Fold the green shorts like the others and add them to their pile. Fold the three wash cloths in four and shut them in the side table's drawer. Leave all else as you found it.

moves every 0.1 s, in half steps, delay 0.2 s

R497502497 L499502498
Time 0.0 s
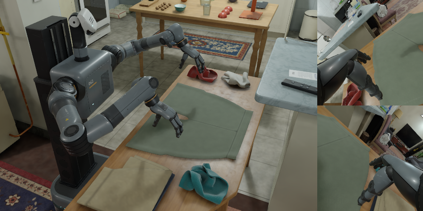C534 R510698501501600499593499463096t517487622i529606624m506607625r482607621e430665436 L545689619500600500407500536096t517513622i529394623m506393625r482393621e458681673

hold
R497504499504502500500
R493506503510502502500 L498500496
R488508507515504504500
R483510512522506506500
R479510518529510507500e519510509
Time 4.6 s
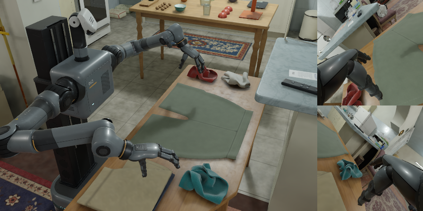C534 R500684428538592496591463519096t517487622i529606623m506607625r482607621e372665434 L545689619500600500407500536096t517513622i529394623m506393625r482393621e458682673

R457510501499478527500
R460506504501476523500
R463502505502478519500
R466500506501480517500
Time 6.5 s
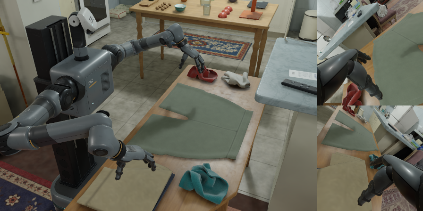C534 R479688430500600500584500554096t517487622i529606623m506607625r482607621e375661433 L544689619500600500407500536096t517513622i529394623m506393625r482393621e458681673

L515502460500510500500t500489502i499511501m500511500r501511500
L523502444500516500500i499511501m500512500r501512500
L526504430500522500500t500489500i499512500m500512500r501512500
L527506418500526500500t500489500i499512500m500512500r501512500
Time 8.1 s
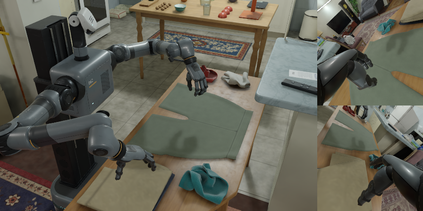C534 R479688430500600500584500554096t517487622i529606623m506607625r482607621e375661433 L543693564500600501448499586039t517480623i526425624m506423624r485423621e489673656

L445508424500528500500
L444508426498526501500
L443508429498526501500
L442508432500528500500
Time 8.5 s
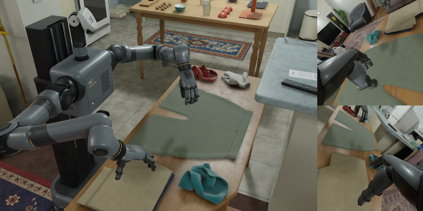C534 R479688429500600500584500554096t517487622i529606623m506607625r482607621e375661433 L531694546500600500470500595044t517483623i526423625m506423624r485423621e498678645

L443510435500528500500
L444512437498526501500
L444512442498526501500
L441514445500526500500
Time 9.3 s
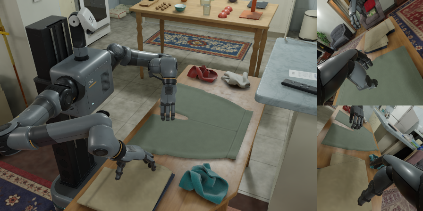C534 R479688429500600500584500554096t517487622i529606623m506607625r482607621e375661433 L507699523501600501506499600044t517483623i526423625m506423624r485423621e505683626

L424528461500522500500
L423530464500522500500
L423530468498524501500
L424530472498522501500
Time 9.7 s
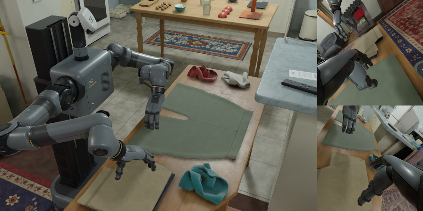C534 R479688430500600500584500554096t517487622i529606623m506607625r482607621e375661433 L492704515500600501523499597044t517483623i526423625m506423624r485423621e507687617

L433528477500518500500
L446522482501516502500
L459518485499512503500
L477510493
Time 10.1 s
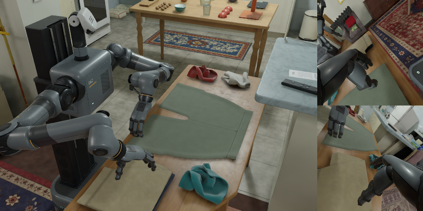C534 R479688430500600500584500554096t517487622i529606623m506607625r482607621e375661433 L477710510501600501538499592044t517483623i526423625m506423624r485423621e506690609

L492506497500502500500
hold
L500502496
hold
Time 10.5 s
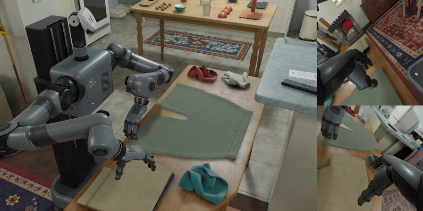C534 R479687430500600500584500554096t517487622i529606623m506607625r482607621e375661433 L472711509500600500542500591044t517483623i526423625m506423624r485423621e506692607

hold
L500502496
L499502494
hold
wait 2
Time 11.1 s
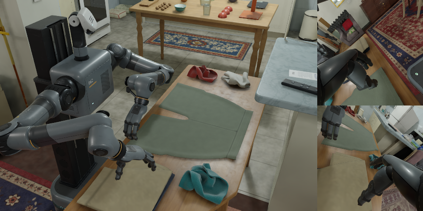C534 R479688430500600500584500554096t517487622i529606623m506607625r482607621e375661433 L472711508500600500542500591044t517483623i526423625m506423624r485423621e506692606

L498514496500492500500
L498528495500482500500
L496536495500476500500
L495538493498474501500
L495536493498476501500
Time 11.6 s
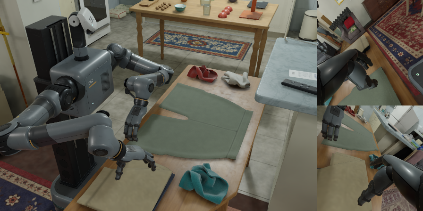C534 R479688430500600500584500554096t517487622i529606623m506607625r482607621e375661433 L472714508500600500536499593044t517483623i526423625m506423624r485423621e505693607

L496530495501478502500
L498518496500488500500
L498508496500496500500
hold
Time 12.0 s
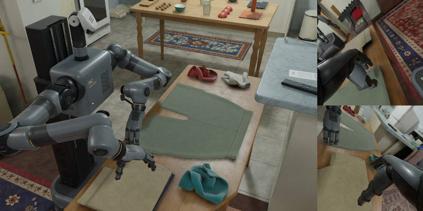C534 R479687430500600500584500554096t517487622i529606623m506607625r482607621e375661433 L472721507500600500519500598044t517483623i526423625m506423624r485423621e502698608

hold
hold
L501504497
L501508497
L498510496
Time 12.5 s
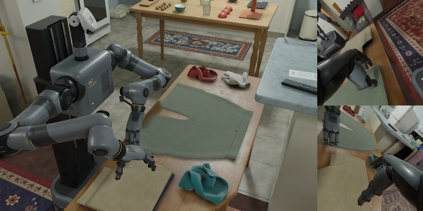C534 R479688430500600500584500554096t517487622i529606623m506607625r482607621e375661433 L471722507500600500517500599044t517483623i526423625m506423624r485423621e502699608

L498508496
L498508496
L501508497
L501508497
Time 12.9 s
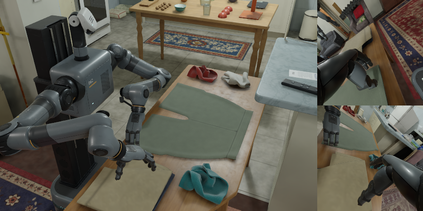C534 R479688430500600500584500554096t517487622i529606623m506607625r482607621e375661433 L471723507500600500517500599044t517483623i526423625m506423624r485423621e502700609

L499508498
L498508496
L498508496
hold
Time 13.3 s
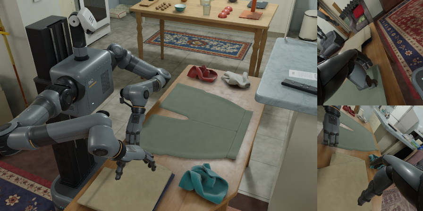C534 R479688430500600500584500554096t517487622i529606623m506607625r482607621e375661433 L471725507500600500517500599044t517483623i526423625m506423624r485423621e501700609

hold
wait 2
L501506497
L501508497
L499510498
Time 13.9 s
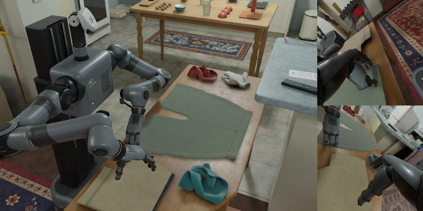C534 R479688430500600500584500554096t517487622i529606623m506607625r482607621e375661433 L471725507500600500517500599044t517483623i526423625m506423624r485423621e501700609

L498510496
L498510496
hold
hold
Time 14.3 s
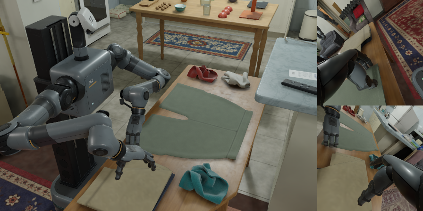C534 R479687430500600500584500554096t517487622i529606623m506607625r482607621e375661433 L471726507500600500517500599044t516484623i526423625m506423624r485423621e501701610

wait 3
Lt501500501
hold
Lm500499501
hold
Lt501495499i500502500m500501500r500505500
L500510500t501485497i499508499m500504499r501506500
L501508502t502474494i499514498m500508498
L500508500t503467490i499518496m500510498r500503500
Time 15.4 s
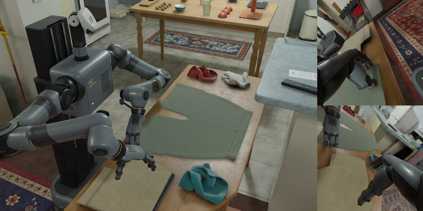C534 R479687430500600500584500554096t517487622i529606623m506607625r482607621e375661433 L471726507500600500517500599044t517483624i526423625m506423625r485424621e501701609

L499508498t503473491i499515496m500510498r500504500
L500506500t502484494i499511497m500509498r501506500
L500506500t501492498m500507499r501507500
L500508500t501496500i499507499m500504500r501506500
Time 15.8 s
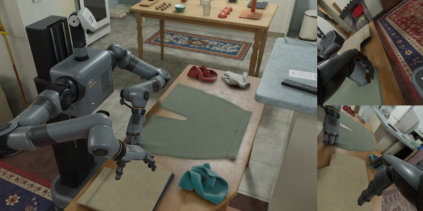C534 R479688430500600500584500554096t517487622i529606623m506607625r482607621e375661433 L472726508500600500517500599003t518455617i525439622m506433623r485429621e501701610

L501508502t501494499i499508498m500504500r500505500
Lt501496500i499507499m500504500r500505500
L501510502t501491497i499511497m500506499
L499510503t501492497r500504500
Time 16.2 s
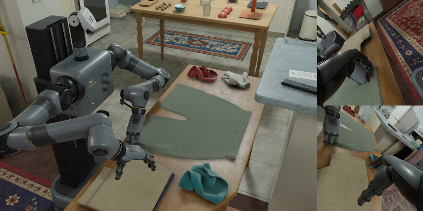C534 R479687430500600500584500554096t517487622i529606623m506607625r482607621e375661433 L472726508500600500517500599000t518454618i525439623m506437623r486437621e501701611

L499510503t502486493i499515495m500508497
L501510502t502485493r500503500
L501510502t503484492i499516494m500508497
L501510502t503483492m500509497
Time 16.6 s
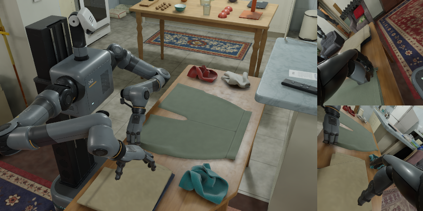C534 R479687430500600500584500554096t517487622i529606623m506607625r482607621e375661433 L472726509500600499517501599000t518454619i525440623m506438623r486441621e501701612

L502510504i499517494r500502499
Lm500509497
L501508502t503482491
Li499518493m500510496r500502500
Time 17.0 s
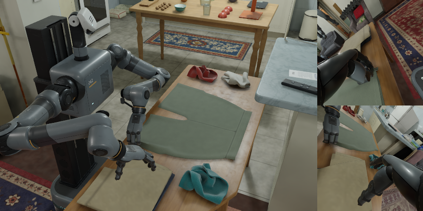C534 R479688430500600500584500554096t517487622i529606623m506607625r482607621e375661433 L472726509500600499517501599000t518454619i525440624m506439624r486442621e501701612

L500510500t503481491
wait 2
Lm500510496
Lt503480490r500501500
hold
Li498519493r500502500
hold
Lm500511496
L499500498500500500500
L502498499502502499500t503479489i498519492
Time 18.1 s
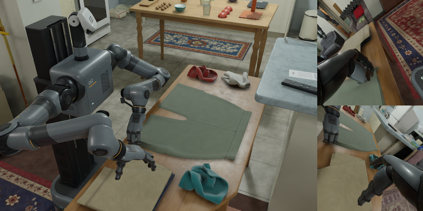C534 R479687430500600500584500554096t517487622i529606623m506607625r482607621e375661433 L472726510500600499517501599000t518454620i525440625m506440624r487445622e501701613

L504492500502504499500m500511495r500502499
L506482499500504500500t503478489i498519492
L505474498500506500500
L505470498500506500500
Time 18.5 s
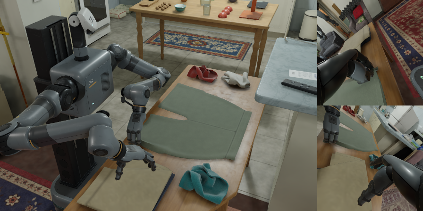C534 R479688430500600500584500554096t517487622i529606623m506607625r482607621e375661433 L472725510500600500519500598000t518455620i525441625m506440625r487446621e501700613

L508468499500506500500m500511495
L508468499502508499500i498520492
L506470499503508501500
L505472498501506502500
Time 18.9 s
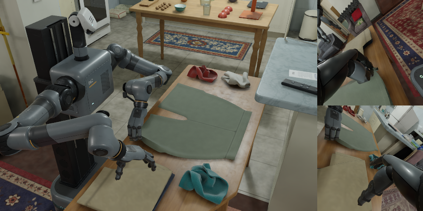C534 R479687430500600500584500554096t517487622i529606623m506607625r482607621e375661433 L474717511500600500524500597000t518454620i525440625m506440625r487447621e504695612

L505476498500504500500i498520491
L503482497500504500500r500501500
L503490497m500512495
L501496497
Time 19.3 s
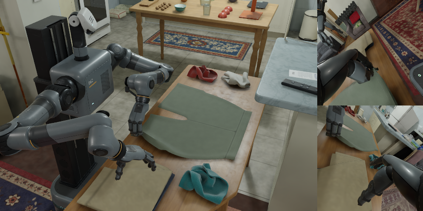C534 R479687430500600500584500554096t517487622i529606623m506607625r482607621e375661433 L475711511500600500528500596000t518454620i525441625m506441625r487447621e506691610

Lt503477488
hold
hold
hold
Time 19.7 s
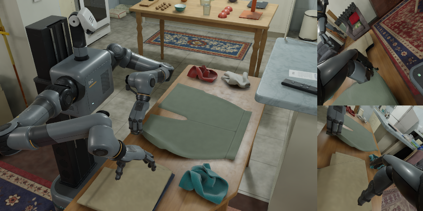C534 R479688430500600500584500554096t517487622i529606623m506607625r482607621e375661433 L476710511500600500529500596000t518455620i525441625m506441625r487448621e506691610

hold
B502500504
B506500515
B512500530
R504504498 B519501545
R504504500499498503500 L504504498 B524501557
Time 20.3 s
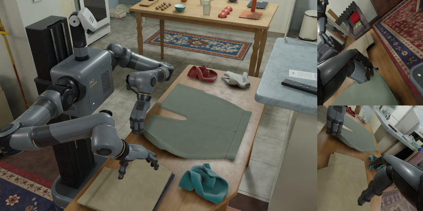C534 R483687431501600500583499556096t517487622i529606623m506607625r482607621e378661432 L478710512500600500526500597000t518455620i525441625m506441625r487448621e506691611

R504504500 B527502565
B529502570
B531502573
B531502571
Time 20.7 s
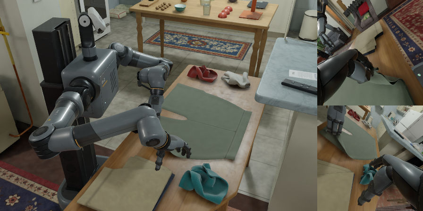C534 R516688445500600500571500571096t517487622i529606623m506607625r482607621e408661427 L496710524500600500509500600000t518455620i525441625m506441625r487448621e506691625

B530502568
B527502562
B523501552
Li498520491 B518501539
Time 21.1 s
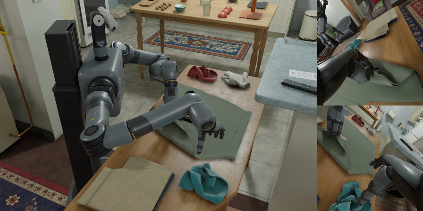C534 R556689470499600500552500585096t517487622i529606623m506607625r482607621e458660430 L518711542499600501485499599000t518455620i525441625m506441625r487448621e500691648

B511501526
R474486509 B505501514
R484504489 L497502493
R489510485
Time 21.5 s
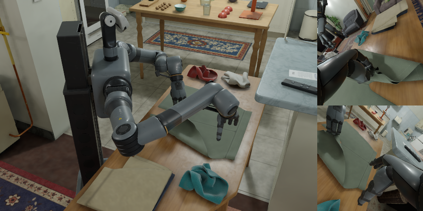C534 R566687485500600499544501590096t517487622i529606623m506607625r482607621e473659434 L522710553500600499477501597000t518455620i525441625m506441625r487448621e495691657

hold
Re517504504
hold
R492504497
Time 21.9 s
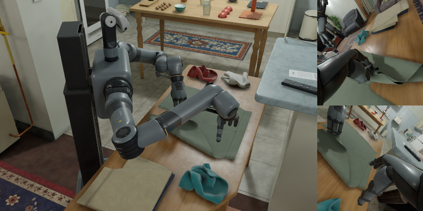C534 R566688483500600500545501589096t517487622i529606623m506607625r482607621e472660434 L523710552500600500477500597000t518455620i525441625m506441625r487448621e496691657

hold
hold
hold
R496506502t500501500i500499500r500498500e527506506 B500500500
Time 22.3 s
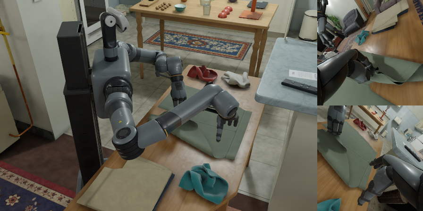C534 R566688483500600500545501589096t517487622i529606623m506607625r482607621e473661434 L522710552500600500477500597000t518455620i525441625m506441625r487448621e495691657

R503514503500498500500t500507502i500496501m500498500r501494500e529504507
R509522505t500502501i500499501r500498500
R511526506500498500500t500505501i499495501m500492500r500495500
R514530507501496497500t500506501i499493501m500495500r500495500
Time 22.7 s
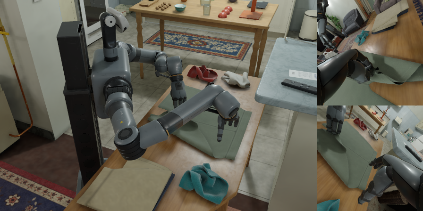C534 R568689484499600499544501590096t517490623i529604624m506606625r482603621e474662434 L523710552500600500477500597000t518455620i525441625m506441625r487448621e496691657

R518530507501496497500t500509501i499491501m500493500r501493500
R519534509502496499500t500509500i499494499m500495500e542526512
R517534508502496499500t500507500i500497498m500493500r501494500
R514534507499496498500m500489500
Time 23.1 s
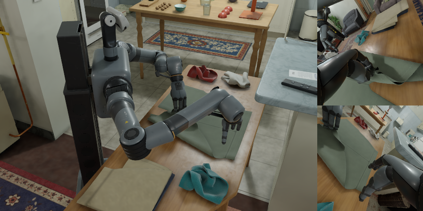C534 R572695486500600500542501591082t517497624i528592627m506599625r483597621e478663435 L522710552500600500477500597000t518455620i525441625m506441625r487448621e495691657

R511534506499496498500t500504498i500496498m500488500r501493500
R511534504501496497500t500509499i499492499m500489500r501490500
R511536504502496499500t500507500i500496500m500499500r501493500
R508536503t500501500m500499500r500499500
